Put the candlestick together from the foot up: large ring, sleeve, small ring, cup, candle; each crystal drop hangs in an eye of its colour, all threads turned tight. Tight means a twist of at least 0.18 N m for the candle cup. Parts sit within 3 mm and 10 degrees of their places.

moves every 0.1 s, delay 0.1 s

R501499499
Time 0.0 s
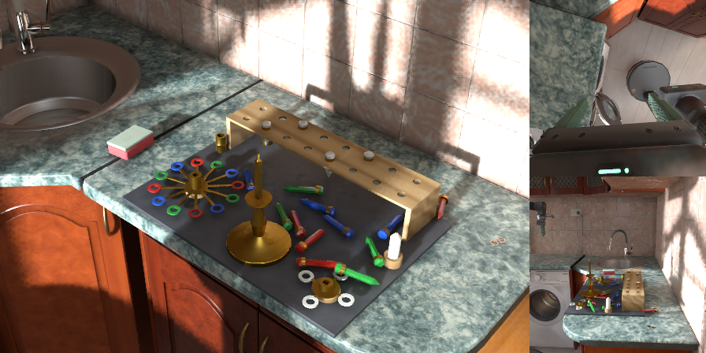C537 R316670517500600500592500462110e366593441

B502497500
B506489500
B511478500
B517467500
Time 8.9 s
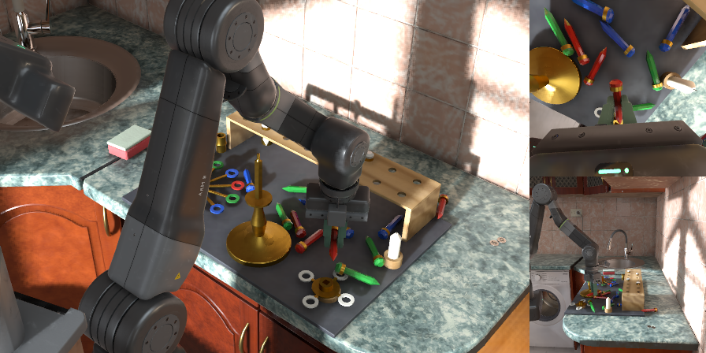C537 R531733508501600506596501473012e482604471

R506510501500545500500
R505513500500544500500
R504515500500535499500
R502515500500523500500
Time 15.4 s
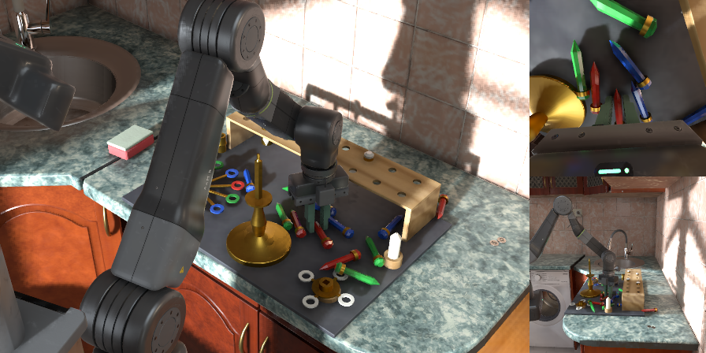C537 R525745533501600495595500532024e482616493

hold
hold
hold
R499486499
R498474498502501501514
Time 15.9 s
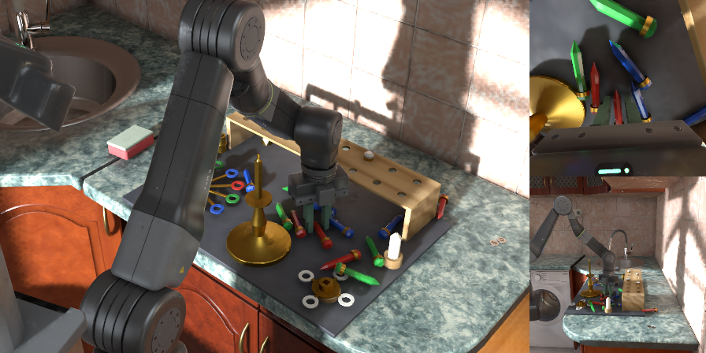C537 R525745533501600495595500532024e481615492

R494473490511504507500
R491479483520507512500
R489486479525509514500
R488493480525509514500
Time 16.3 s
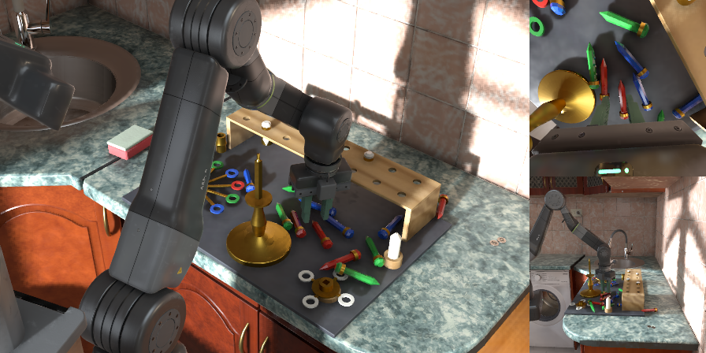C537 R522734529490598516597506525038e482606476

R490502488520507511500
R492509497513505507500
R495508501506502503500
R497503500
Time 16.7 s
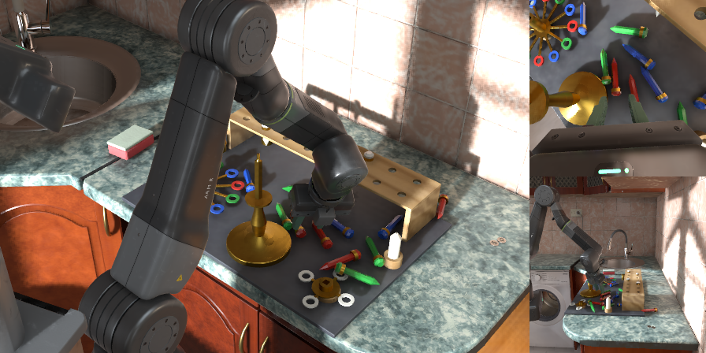C537 R518736525480589541597513519038e487606472

R498500499
hold
R499501500
R497507503
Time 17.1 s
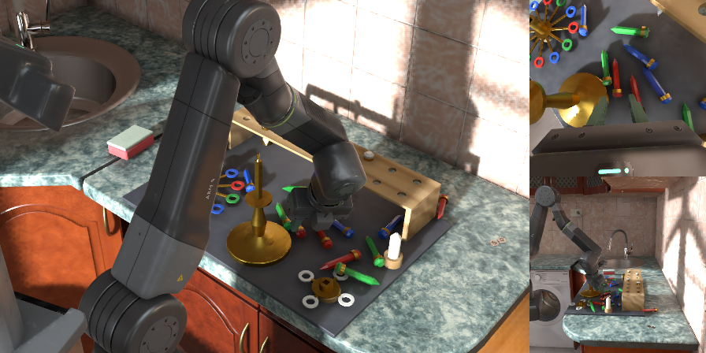C537 R518736525480589542597513519038e487606472

R495513505500500501500
R495515506
R496513506
R497508504
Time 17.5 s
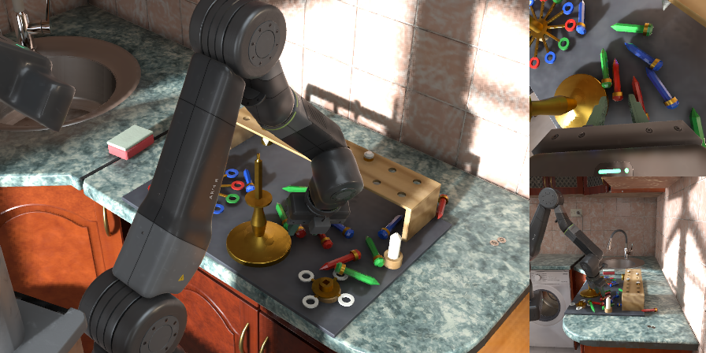C537 R516742527479588542597514519038e489609477

R498504501500500500462
hold
hold
hold
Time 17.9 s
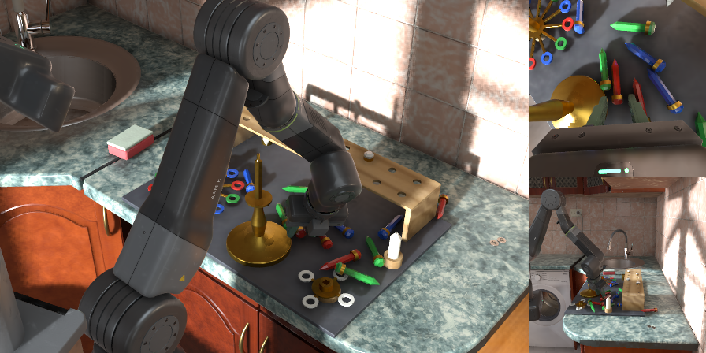C537 R516743528478588542597515519038e490610477

hold
hold
R501501501
R501491501499500498500
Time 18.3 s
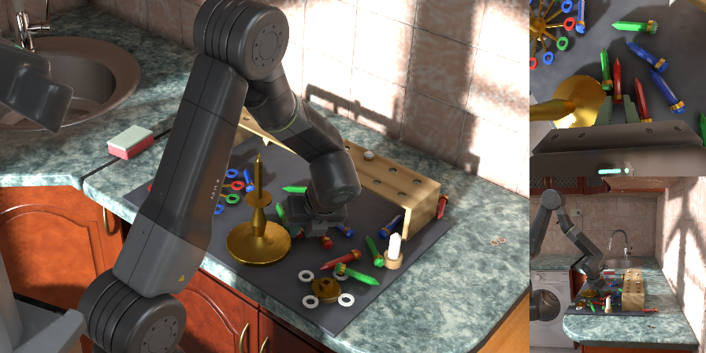C537 R515743528478588542597515519020e490610477

R502479502497499498500
R503469504490494496500
R507466507482490494500
R511468509477488491500
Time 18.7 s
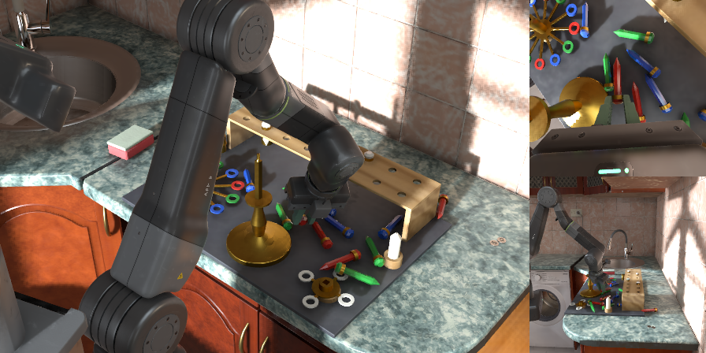C537 R518732530480594526596513525020e482606475

R513471510475487489500
R514472511475487487500
R515473511476487486500
R515473512477486485500
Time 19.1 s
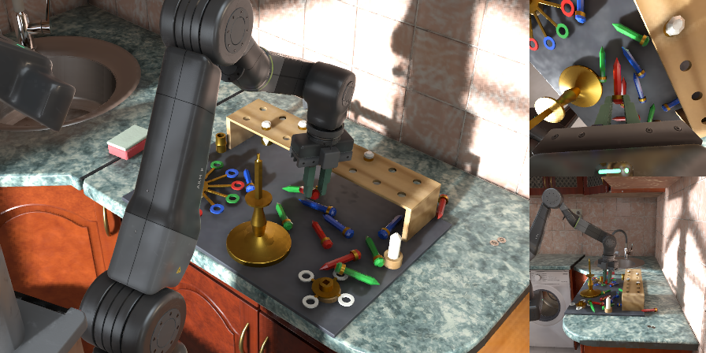C537 R525718535500599483591507542020e477608484

R516473513477486484500
R517475514477487484500
R518477516477487484500
R520478519478486483500
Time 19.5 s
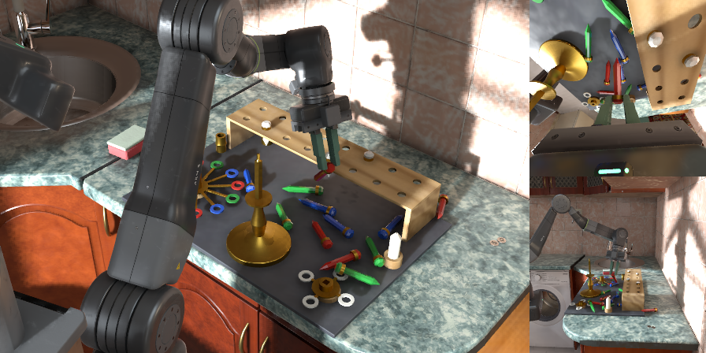C537 R532708541525587457583504555020e474616496

R521480521479486482500
R521483522480486481500
R520487522482487481500
R516496518486490485500
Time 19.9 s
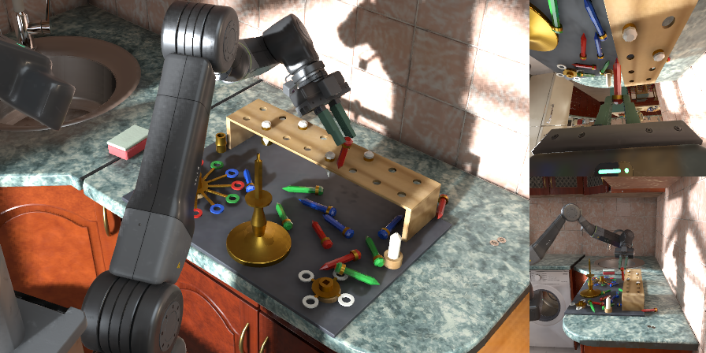C537 R540700552556560443571500570020e473628509

R512504511491493490500
R506505504495496495500
R502501500499498498500
R500500499
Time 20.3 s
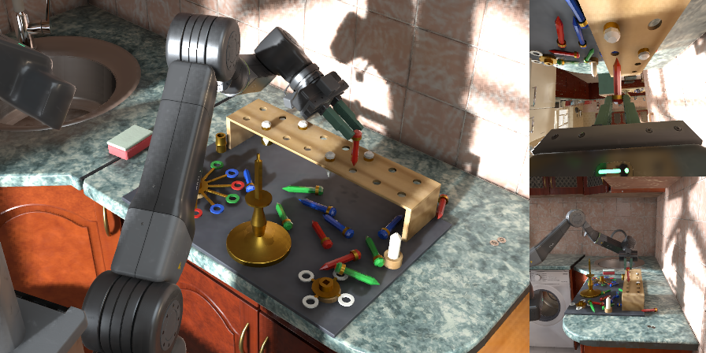C537 R544702555565549442566500575020e473633514

hold
hold
hold
R500500498
hold
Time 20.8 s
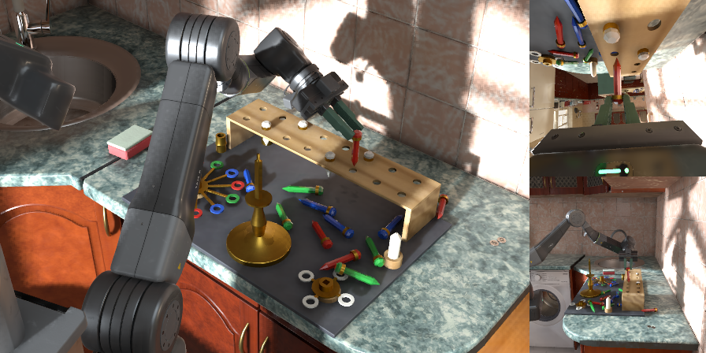C537 R544702555565549442566500575020e473633514

R500499498
hold
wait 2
R499503500497500501500
R499508501495500502500
